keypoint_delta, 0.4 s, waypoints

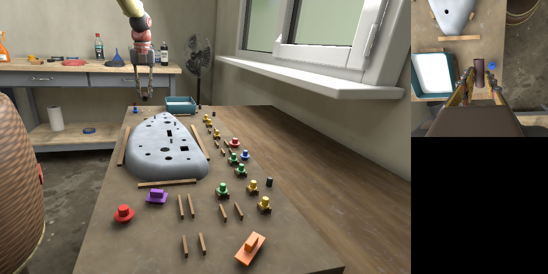R -254 220 984, 0 100 -1, -98 0 -22, 28. Base. Camera 326, 2 39 92, 100 -5 0

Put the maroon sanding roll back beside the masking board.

R496551518490501502509501506 B500500500
